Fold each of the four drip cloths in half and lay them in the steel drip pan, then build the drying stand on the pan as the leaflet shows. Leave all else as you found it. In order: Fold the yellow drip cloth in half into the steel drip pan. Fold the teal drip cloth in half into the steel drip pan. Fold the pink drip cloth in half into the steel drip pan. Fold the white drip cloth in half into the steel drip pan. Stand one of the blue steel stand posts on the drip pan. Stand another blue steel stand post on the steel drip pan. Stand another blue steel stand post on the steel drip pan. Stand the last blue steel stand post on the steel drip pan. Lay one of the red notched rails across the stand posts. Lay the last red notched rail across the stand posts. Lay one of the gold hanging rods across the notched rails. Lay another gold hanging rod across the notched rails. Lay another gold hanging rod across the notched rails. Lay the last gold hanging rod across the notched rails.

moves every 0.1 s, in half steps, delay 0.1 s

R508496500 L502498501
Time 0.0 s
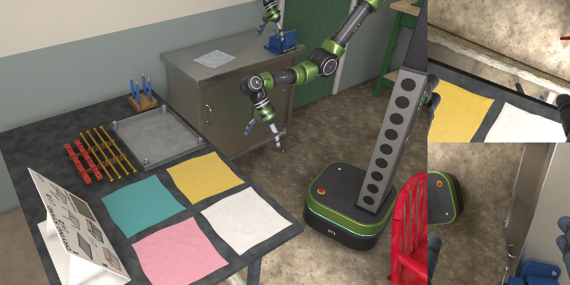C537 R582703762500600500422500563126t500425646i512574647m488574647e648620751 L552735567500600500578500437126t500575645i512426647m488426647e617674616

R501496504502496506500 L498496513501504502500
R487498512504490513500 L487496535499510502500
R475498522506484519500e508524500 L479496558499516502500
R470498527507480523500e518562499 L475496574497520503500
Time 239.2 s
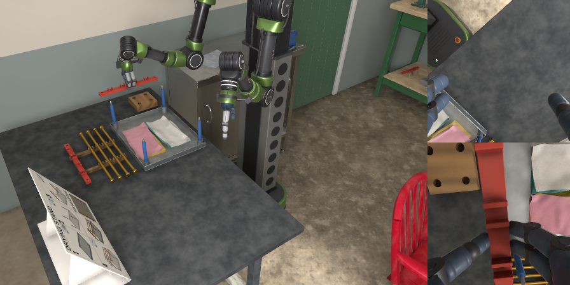C537 R397728669500600500555500417016t500484644i512517647m488517646e474705697 L514702543500600500482500402112t500566646i512436646m488436647e552707611

hold
hold
R500498500
hold
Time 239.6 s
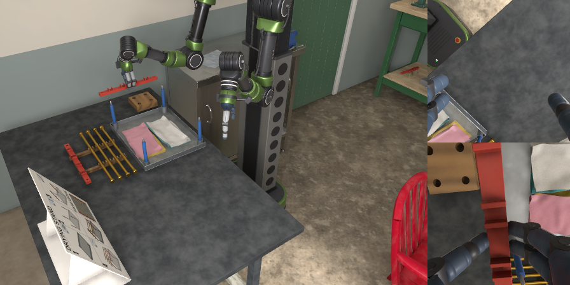C537 R397727669500600500555500417017t500483645i512516646m488516646e474705697 L514702543500600500482500402112t500566646i512436646m488436647e552707611

hold
hold
B500503500
B499510500
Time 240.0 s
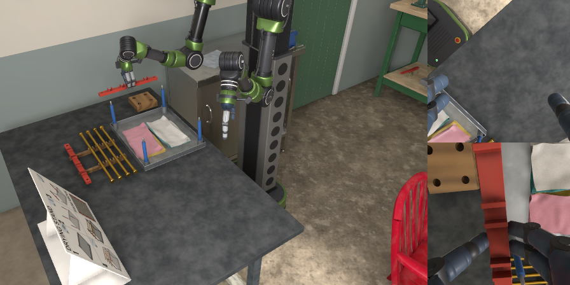C537 R397728669500600500555500417017t500483645i512516646m488516646e474705697 L514702543500600500482500402112t500566646i512436646m488436647e552707610

B499520500
B499531500
Rt500516494i500485494 B499540500
B498548500
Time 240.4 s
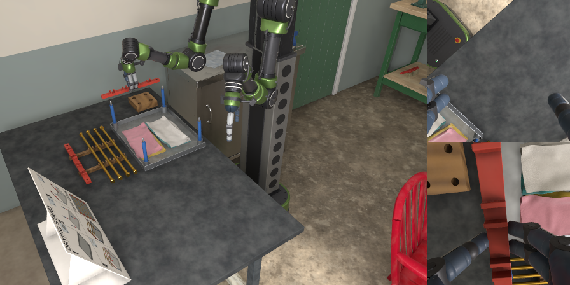C537 R403728660501600500555500417017t500483645i512516646m488516646e481705688 L521702534500600499482500402112t500566646i512436646m488436647e559707601

B497555500
B497561500
B497564500
B497567501
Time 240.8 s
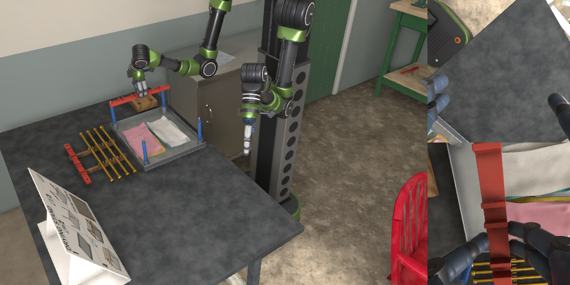C537 R420728638500600500555500417016t500483645i512516646m488516646e495705669 L538702512500600500482500402112t500566646i512436646m488436647e574707582

B497569501
B497570500
B497568500
B497565500
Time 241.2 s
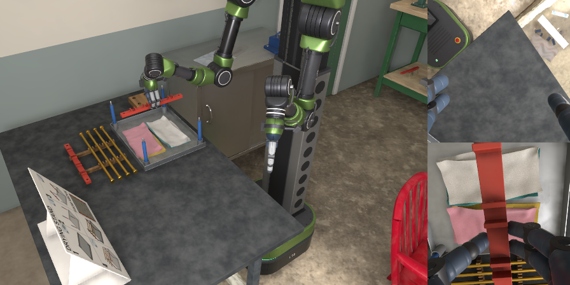C537 R436728617500600500555500417016t500483645i512516646m488516646e513705646 L554702492500600500482500402112t500566646i512436646m488436647e591707560

B497560500
B498555500
B498548500
B498540500
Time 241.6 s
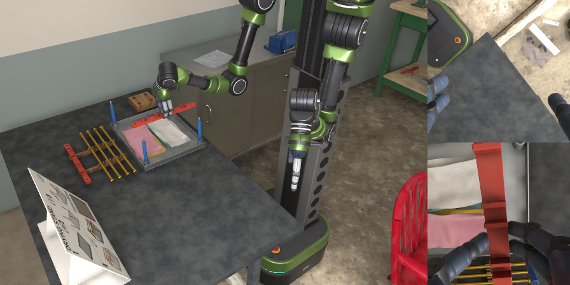C537 R450727599500600500556500417016t500483645i512516646m488516646e527705628 L568702473500600500482500402112t500566646i512436646m488436647e605707541

B498530500
R500498506 B499521500
R500498506498500501500 B500511500
hold
